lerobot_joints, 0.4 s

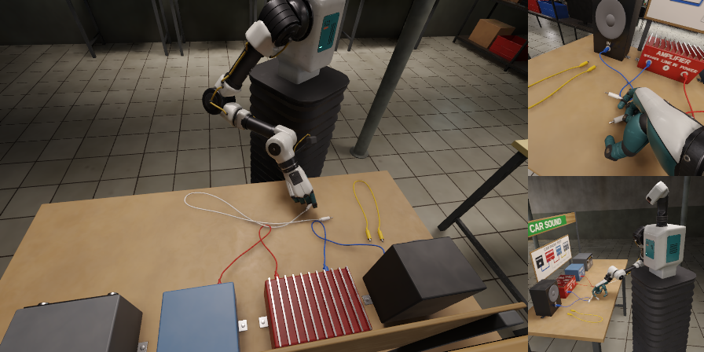R joints -34 27 125 8 -45 59, 319 -288 31, 22 39 -90, 87 -49 0, 38, tips 15 10 114, 15 83 114, 6 43 74, -10 40 66, -22 39 60. Torso joints 444. Base. Camera 574 -789 716, -47 48 -74, 69 73 3
{"j1.pos": -33.9, "j2.pos": 26.6, "j3.pos": 124.7, "j4.pos": 8.1, "j5.pos": -45.3, "j6.pos": 59.1, "grip.pos": 40, "thumb_x.pos": 15.1, "thumb_y.pos": 10.1, "thumb_z.pos": 113.7, "index_x.pos": 15.2, "index_y.pos": 83.1, "index_z.pos": 114.4, "middle_x.pos": 6.3, "middle_y.pos": 43.2, "middle_z.pos": 73.8, "ring_x.pos": -9.9, "ring_y.pos": 40.4, "ring_z.pos": 66.0, "little_x.pos": -21.5, "little_y.pos": 38.7, "little_z.pos": 59.7, "t1.pos": 443.8, "forward.pos": 0.0, "left.pos": 0.0, "turn_left.pos": 0.0}

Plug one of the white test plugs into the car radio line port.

{"j1.pos": -21.1, "j2.pos": 34.6, "j3.pos": 116.6, "j4.pos": 25.1, "j5.pos": -47.1, "j6.pos": 49.3, "grip.pos": 30, "thumb_x.pos": 16.3, "thumb_y.pos": 17.2, "thumb_z.pos": 106.3, "index_x.pos": 16.4, "index_y.pos": 74.7, "index_z.pos": 107.8, "middle_x.pos": 6.3, "middle_y.pos": 43.2, "middle_z.pos": 74.8, "ring_x.pos": -9.9, "ring_y.pos": 40.3, "ring_z.pos": 66.9, "little_x.pos": -20.9, "little_y.pos": 39.6, "little_z.pos": 59.2, "t1.pos": 443.8, "forward.pos": -0.1, "left.pos": -0.1, "turn_left.pos": 0.0}
